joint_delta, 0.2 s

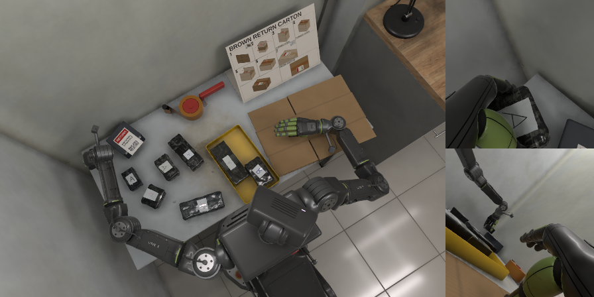R joints -29 49 24 103 147 -69 -103, 336 -304 73, 45 70 -56, 13 56 82, 96, tips 15 -14 121, 21 106 124, 4 106 125, -13 107 122, -28 104 102. L joints 82 42 -79 56 52 -76 94, 670 419 91, 23 -21 -95, -32 -94 13, 86, tips 17 2 124, 20 -103 125, 4 -95 125, -13 -95 122, -28 -95 107. Torso joints 300. Base. Camera 17 92 1482, 27 -9 -96, -51 -86 -6

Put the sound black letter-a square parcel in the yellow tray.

R502499498498500498498500t500499500 L486572546659567431559485t498466500i501518504m501515499r500508501l501500500 B500500500
